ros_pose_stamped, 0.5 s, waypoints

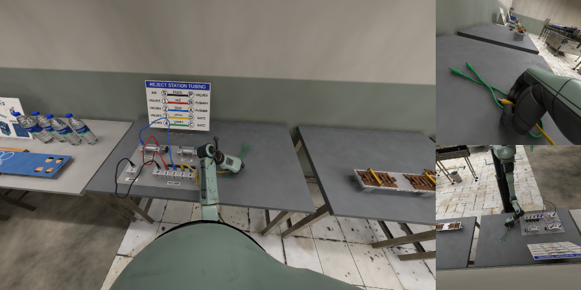R 559 -238 3, 31 -21 -93, -55 -84 0, 6, tips 23 38 129, 24 74 131, 8 53 89, -13 48 80. Base. Head -15 48. Camera 106 -20 737, 65 -17 -74, -26 -97 0
pose: {position: {x: 0.5592, y: -0.2382, z: 0.0029}, orientation: {x: 0.941, y: -0.281, z: 0.180, w: 0.055}}
gripper: {position: 0.0061}
thumb: {thumb_x: 0.0225, thumb_y: 0.0383, thumb_z: 0.1286}
index: {index_x: 0.0237, index_y: 0.0744, index_z: 0.1305}
middle: {middle_x: 0.0077, middle_y: 0.0526, middle_z: 0.0895}
ring: {ring_x: -0.0134, ring_y: 0.0484, ring_z: 0.0800}
base: {forward: 0.0000, left: 0.0000, turn_left: 0.000}
head: {pan: -0.258, tilt: 0.836}

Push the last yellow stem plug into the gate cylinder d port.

pose: {position: {x: 0.5592, y: -0.2382, z: 0.0025}, orientation: {x: 0.941, y: -0.281, z: 0.180, w: 0.055}}
gripper: {position: 0.0000}
thumb: {thumb_x: 0.0221, thumb_y: 0.0441, thumb_z: 0.1286}
index: {index_x: 0.0245, index_y: 0.0662, index_z: 0.1306}
middle: {middle_x: 0.0076, middle_y: 0.0526, middle_z: 0.0898}
ring: {ring_x: -0.0134, ring_y: 0.0478, ring_z: 0.0794}
